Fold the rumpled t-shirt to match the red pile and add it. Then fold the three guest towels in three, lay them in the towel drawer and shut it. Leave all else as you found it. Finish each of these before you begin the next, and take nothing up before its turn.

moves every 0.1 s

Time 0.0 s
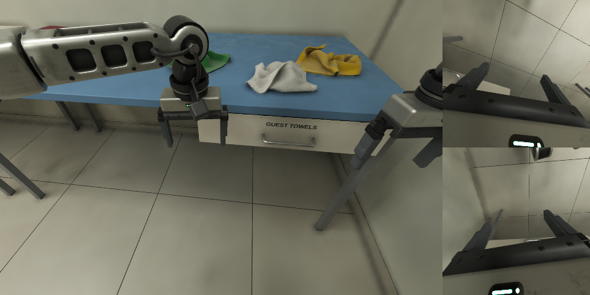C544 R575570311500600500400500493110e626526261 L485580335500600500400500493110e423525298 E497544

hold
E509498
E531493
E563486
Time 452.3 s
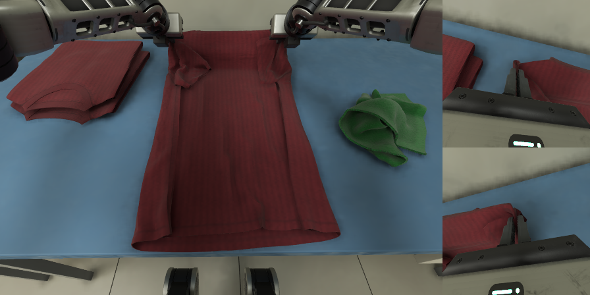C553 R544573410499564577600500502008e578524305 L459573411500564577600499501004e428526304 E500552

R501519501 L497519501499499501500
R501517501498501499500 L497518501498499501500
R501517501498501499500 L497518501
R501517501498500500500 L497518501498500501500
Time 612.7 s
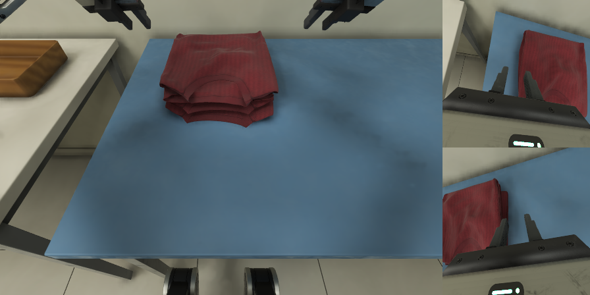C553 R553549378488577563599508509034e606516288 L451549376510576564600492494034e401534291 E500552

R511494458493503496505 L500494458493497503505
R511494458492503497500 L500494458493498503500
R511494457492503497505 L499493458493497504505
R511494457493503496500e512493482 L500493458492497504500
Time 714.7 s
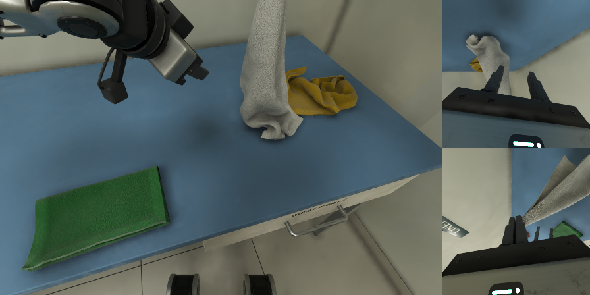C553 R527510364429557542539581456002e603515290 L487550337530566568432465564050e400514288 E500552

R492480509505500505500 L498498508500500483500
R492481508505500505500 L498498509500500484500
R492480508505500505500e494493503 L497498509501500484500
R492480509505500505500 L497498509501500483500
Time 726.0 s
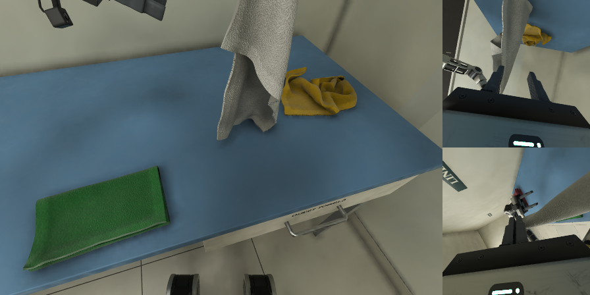C553 R520489348410541515538591481002e600514293 L476530347588547511488500599050e391527282 E500552

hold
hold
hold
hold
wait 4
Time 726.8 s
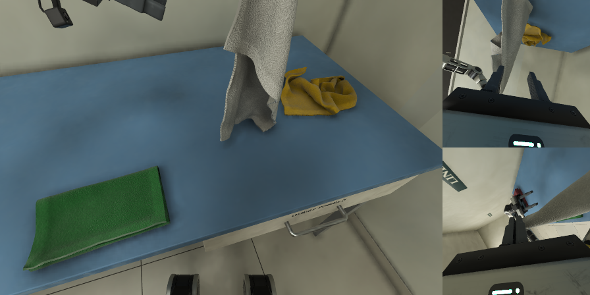C553 R520489348410541515538591481002e600514293 L476530347588547511488500599050e391527282 E500552

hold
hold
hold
L508502493500495500496
L516503485500490499492
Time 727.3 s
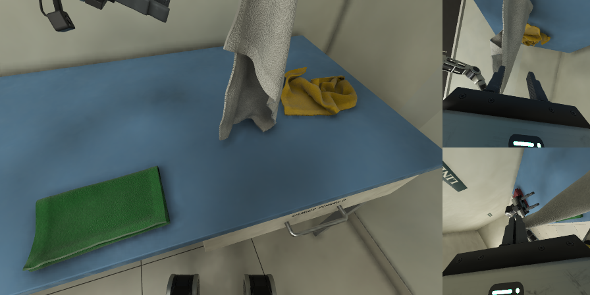C553 R520489348410541515538591481002e600514293 L479531344587547515483500598042e390527281 E500552

L519502481501489499500e488495486
L518502482501489499497e490490487
L518503483500489499500
L518503483500489499496
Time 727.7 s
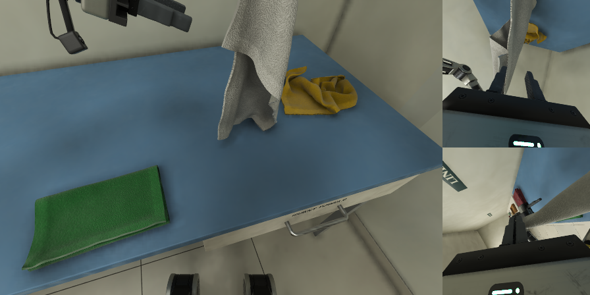C553 R520489348410541515538591481002e599513293 L486532338584545529468500595039e386523276 E500552

R500499500 L518503482501489498500
L518503482500489498497
L518503482500489499500
L517503483500489499500
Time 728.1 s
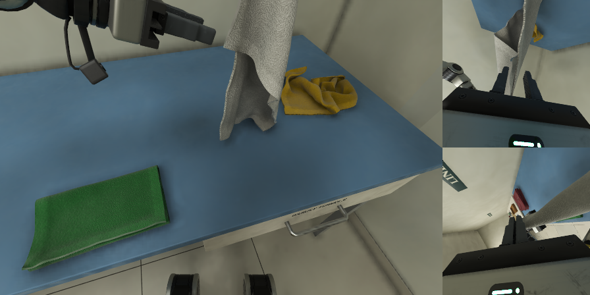C553 R520489348410541515538591481002e599513293 L495533329578543545451499587032e386517274 E500552

L510501489500493499500
hold
hold
hold
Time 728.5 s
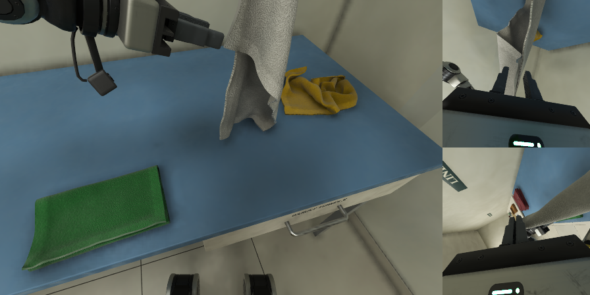C553 R520489348410541515538591481002e599513293 L497533327577542548447500585032e387515275 E500552

L505503503
L510506506
L513507507
L512506507
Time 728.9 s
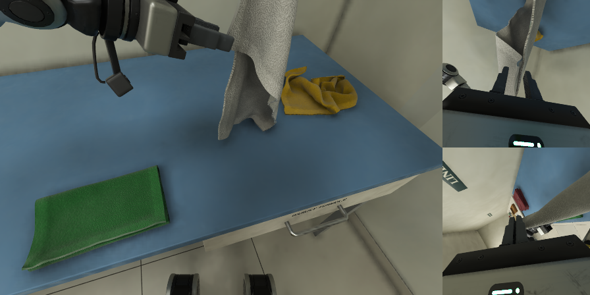C553 R520489348410541515538591481002e599513293 L501536330577543548447500585032e390515279 E500552

L512506507
L511506506
L507504504
L502501501
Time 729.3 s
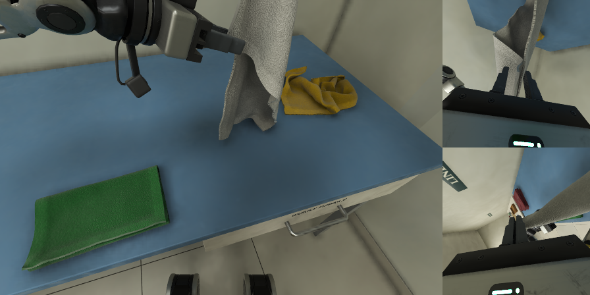C553 R520489348410541515538591481002e599513293 L505538332577543548447500585032e394516283 E500552

hold
L500499499500500500489
hold
L500500500
hold
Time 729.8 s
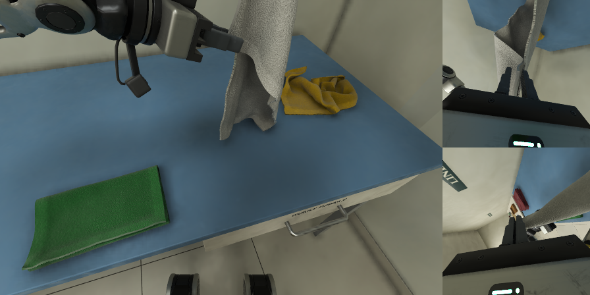C553 R520489348410541515538591481002e599513293 L505537332577543548447500585021e394516283 E500552

L500500500500500500489
hold
L500500500500500500490
hold
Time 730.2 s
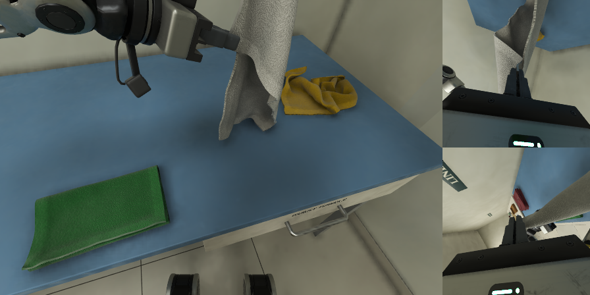C553 R520489348410541515538591481002e599513293 L505537332577543548447500585003e394516283 E500552

hold
hold
hold
hold
hold
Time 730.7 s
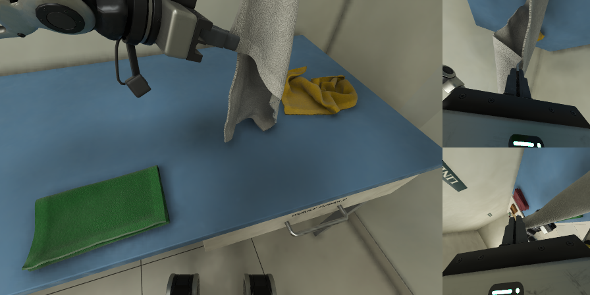C553 R520489348410541515538591481002e599513293 L505538332577543548447500585003e394516283 E500552

hold
hold
hold
hold
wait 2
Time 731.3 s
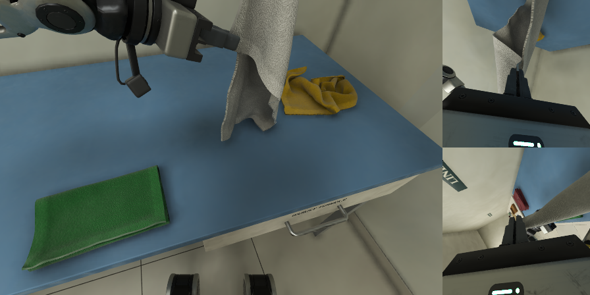C553 R520489348410541515538591481002e599513293 L505538332577543548447500585003e394516283 E500552

hold
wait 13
R500500501500503500500 L495495501504500504500
R499500503501506500500 L490490502509500509500e498484494
R499500503501507500500 L488488503510500511500
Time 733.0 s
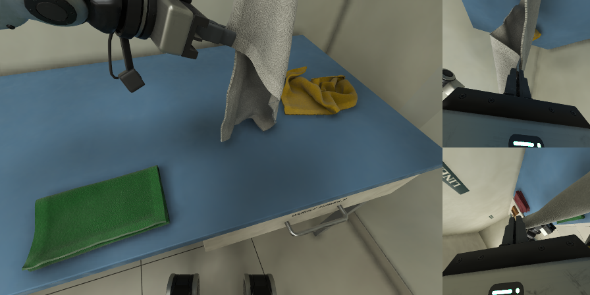C553 R520489348411540519537591479002e600514292 L503536332574544551448491585003e393513282 E500552

R500501503500507500500 L488488503510500511500
R500501504500507499500 L488488504510500511500
R500500503501507499500 L489488503511500511500
R500501503501507500500 L489488503511500511500
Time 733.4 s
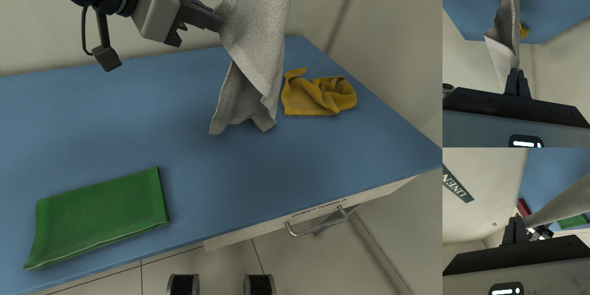C553 R520490350413541528535591476002e602513291 L498531333567548557450472582003e393508279 E500552

R500501503501507500500 L489487503510500511500
R500500503500507500500e505495494 L488487503510500511500
R500500503500508500500 L488487504510500511500
R500500503501508500500 L488488503510500511500
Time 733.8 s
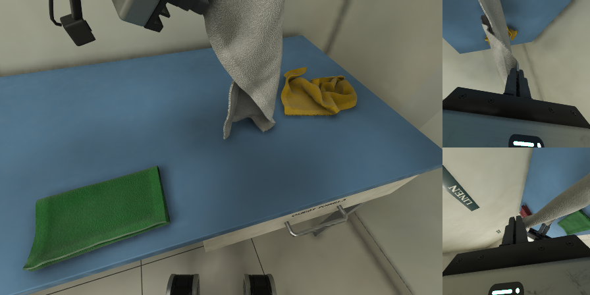C553 R520490351417541538532591473002e605512289 L493525335559549564457451576003e392503276 E500552

R500501503501507500500 L489488503511500511500
R500501503500507500500 L489487503511500511500
R500501503500507500500 L488487504510500510500
R500500503500507499500 L488487504510500510500
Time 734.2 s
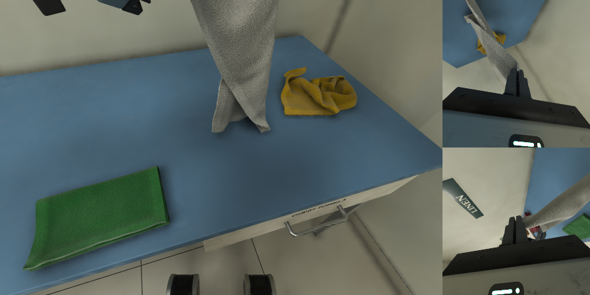C553 R520490353423541548529591470002e606510287 L487519336550547573469432566003e391500274 E500552

R500500504500508499500 L489486503510500511500
R499502504501509500500 L489486504507496511500e504486495
R499502505501510500500 L489485507504491510500e510481497
R499502505501511499500 L490484507503489509500
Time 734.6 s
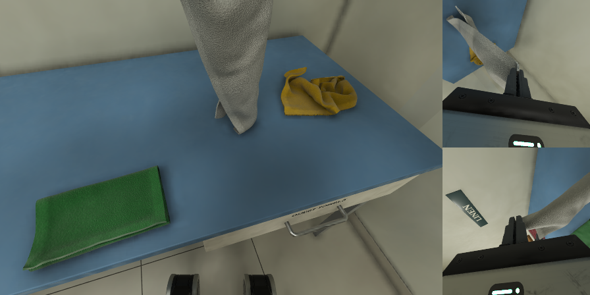C553 R519491355430541559525591467002e606508286 L482512338537547580477421557003e393495272 E500552

R499502505501511499500 L489484507503489509500
R499502505501511500500e498489497 L489484507504489509500
R499503505500511500500 L489484507503490509500
R499502505500511499500 L489483507503489509500
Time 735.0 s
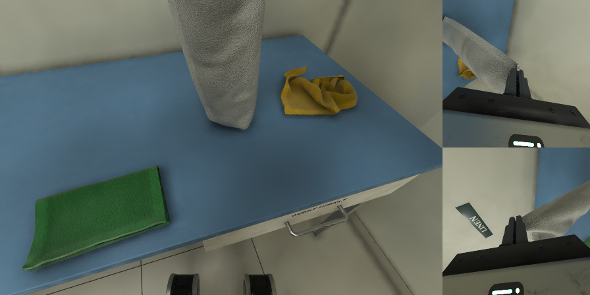C553 R519492357442541570520591464002e605504285 L477505341517547587480416550003e399487272 E500552

R499503505501511499500 L489484506503489509500
R500502505501511499500 L489484506504489509500
R500502504501511499500 L489483506504489510500
R499502504501512500500 L489483506503490510500
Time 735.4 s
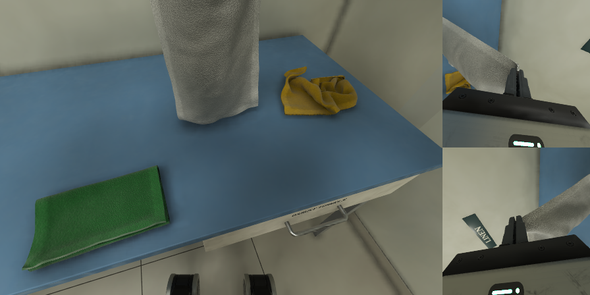C553 R518493359455541580516591462002e602500286 L472498344495544590485411542003e406481272 E500552

R500502504501511500500 L490484505503491508500
R500501503 L493491503502494505500
R500501501500502500500 L498497501
hold
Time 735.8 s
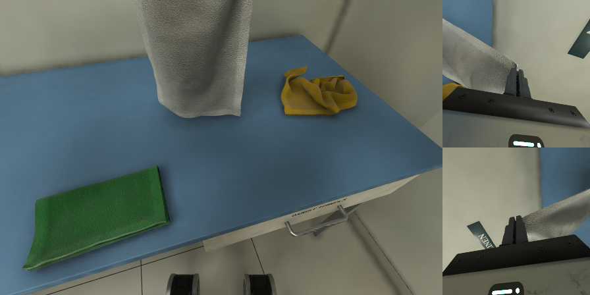C553 R518493360464540584512592461002e600499287 L469493345484541590488409539003e410478272 E500552

hold
hold
hold
hold
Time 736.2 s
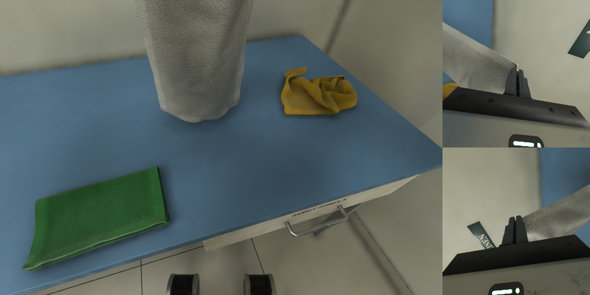C553 R518493360464540584512592461002e599499287 L469493345484541590488409539003e410478272 E500552

hold
hold
hold
hold
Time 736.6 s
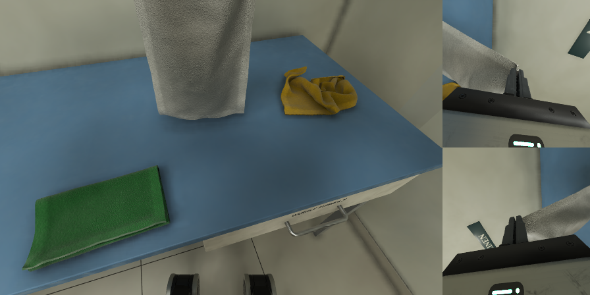C553 R518493360464540584512592461002e599499287 L469494345484541590488409539003e410478272 E500552

hold
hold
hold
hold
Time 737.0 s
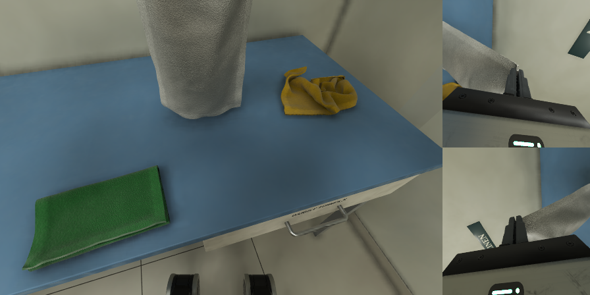C553 R518493360464540584512592461002e600499287 L469494345484541590488409539003e410478272 E500552

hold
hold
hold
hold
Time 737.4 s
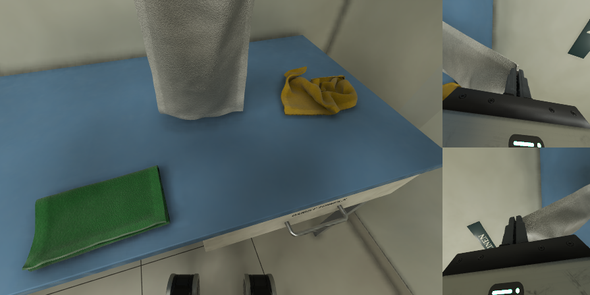C553 R518493360464540584512592461002e600499287 L469494345484541590488409539003e410478272 E500552

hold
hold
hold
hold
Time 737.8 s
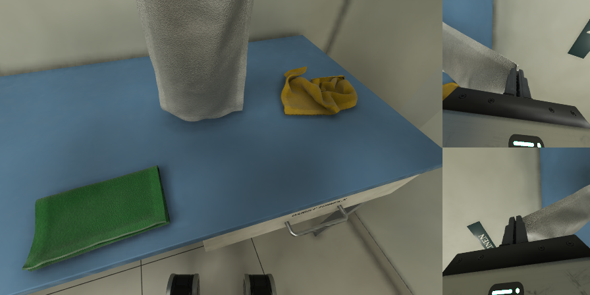C553 R518493360464540584512592461002e600499287 L469494345484541590488409539003e410478272 E500552

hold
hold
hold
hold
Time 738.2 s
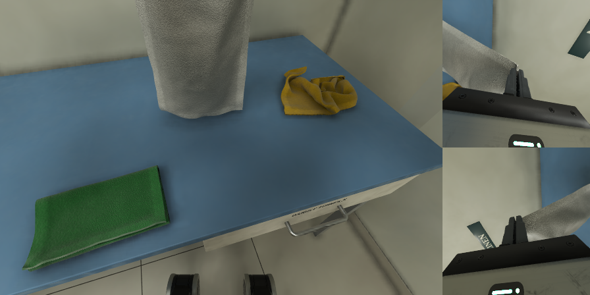C553 R518493360464540584512592461002e600499287 L469494345484541590488409539003e410478272 E500552

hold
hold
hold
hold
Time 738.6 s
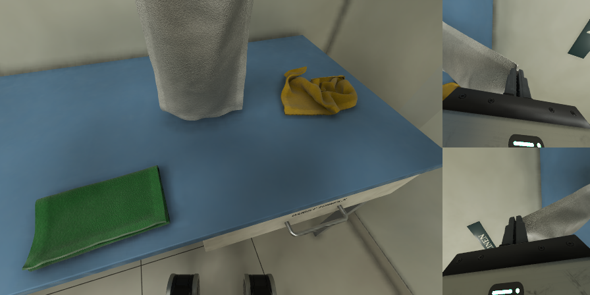C553 R518493360464540584512592461002e600499287 L469494345484541590488409539003e410478272 E500552

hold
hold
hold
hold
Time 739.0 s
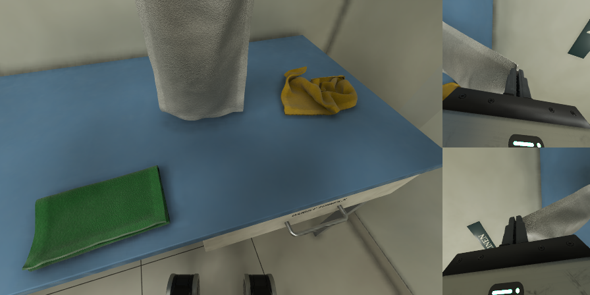C553 R518493360464540584512592461002e600499287 L469494345484541590488409539003e410478272 E500552

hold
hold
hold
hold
R501505499496498500500 L503504498497501498500
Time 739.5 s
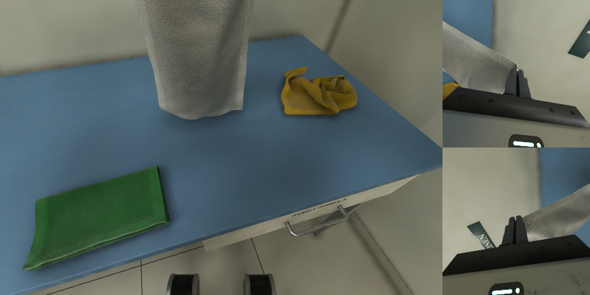C553 R518493360464540584512592461002e600499287 L469494345484541590488409539003e410478272 E500552

R503510497492495499500 L505509496493502496500e499500500
R505511496490494500500 L506512496492503496500
R505512495490495500500 L507512494492503496500
R506514492489496499500 L507514490491503495500
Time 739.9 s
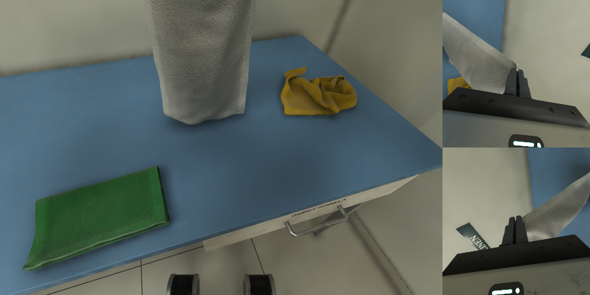C553 R520498358458551575516585451002e601500287 L472498343490551585484414549003e410479273 E500552

R507516487489496499500 L507516487490504494500
R508518485488496499500 L508518485490504494500
R508519484488497499500 L508519484489503494500
R507519482487498499500 L507519481488502495500
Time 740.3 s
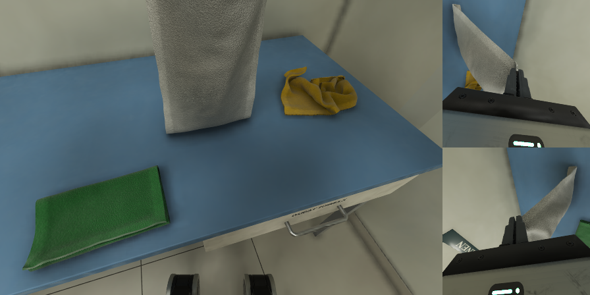C553 R524506352455564562520575437002e604503286 L475506337500564577480425563003e407481274 E500552

R507520478487499498500e505500495 L506520478488502495500
R507520477487499497500e505498494 L506520477488501495500
R506520476486499497500e504500496 L507520477487501495500
R506521476486499497500 L507521477486501495500
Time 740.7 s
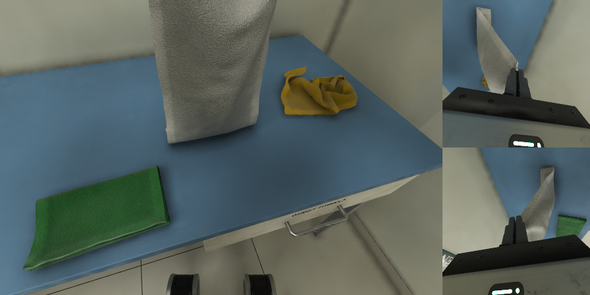C553 R527515342457577547524560424002e607503283 L478515327507577564476439576003e405483274 E500552

R507521477486499497500 L506521477487501495500e496504501
R507520477486499497500 L506521476487501495500e496504500
R507521476487499497500 L507521475487500495500
R507522476487500497500 L507521476487500495500
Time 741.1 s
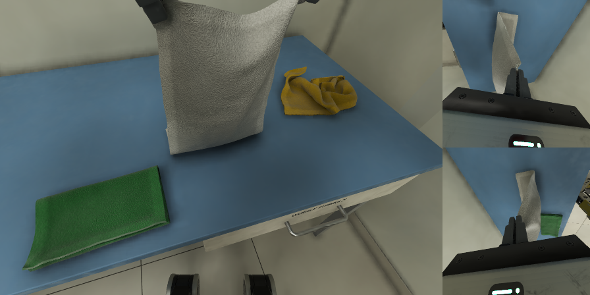C553 R530524332460587530528543414002e609506282 L482525316514587548472457586003e404486275 E500552

R507521476486500497500 L507521476487500495500
R507521476486499497500 L507521476487501495500
R507521476486499497500 L507521476487501495500
R506521476486500497500 L507520476487500495500
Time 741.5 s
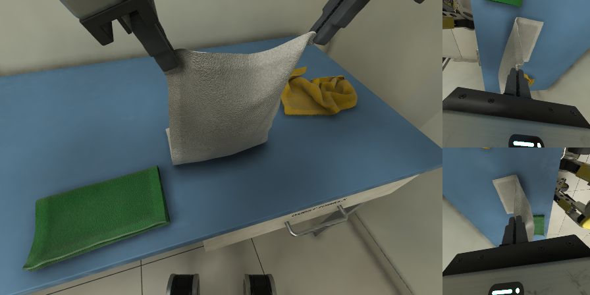C553 R533534321465593511530522407002e611509281 L485534305522593530470477593003e402490277 E500552

R506520476487500497500 L506520476487500495500e496508503
R507521475488499496500 L507521475487500495500
R508522474488500496500 L507522474488500496500
R508522475487500497500e505505495 L507523475488501497500
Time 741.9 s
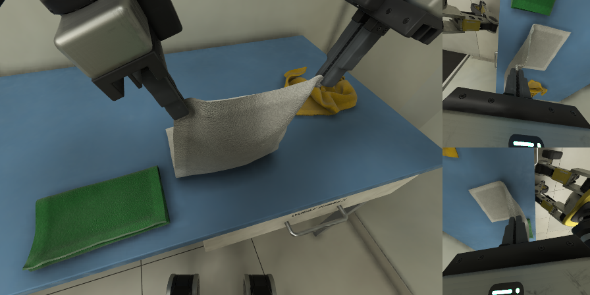C553 R537543310470595493531503405002e613512280 L488544294529595512469497595003e401494279 E500552

R507523475487500497500 L507522475488501496500
R507522475488500496500 L507522474488500496500
R507522474488500496500 L507522474488500496500
R507522475488500496500 L507522475488500496500e501511507
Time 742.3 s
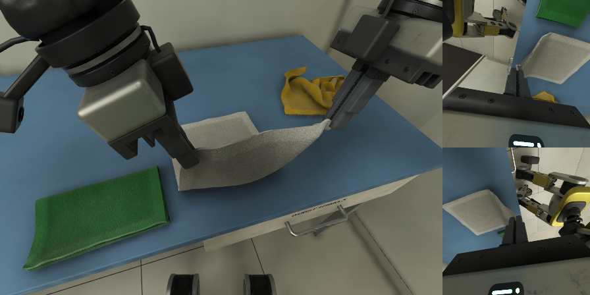C553 R540553299475594475530483406002e616516278 L492554283534594495470516594003e401500283 E500552

R507520477489500497500 L507520477489500497500
R504512485493500498500 L504512485493500498500
hold
R500500500
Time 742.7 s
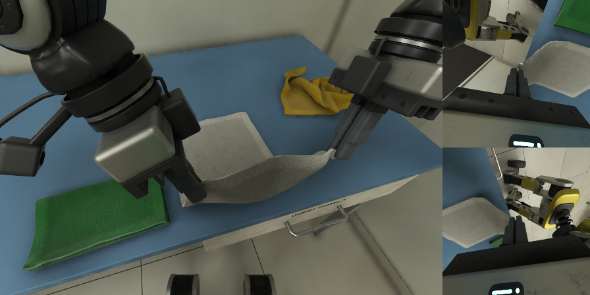C553 R542559292479591466529472408002e617518277 L494559276537591485470527592003e401503285 E500552

hold
hold
hold
L500500500499500500500
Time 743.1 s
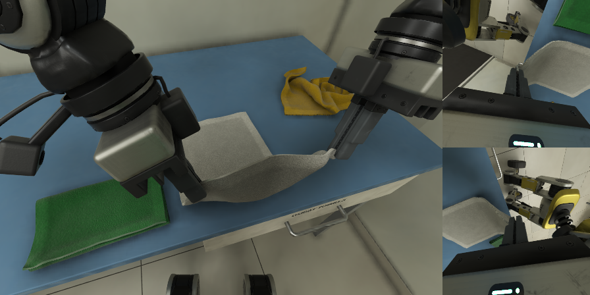C553 R542559292479591466529472408002e617518277 L494559277537592485470527592003e401503285 E500552

hold
hold
hold
hold
R500511499498498497500 L498511498497500501500
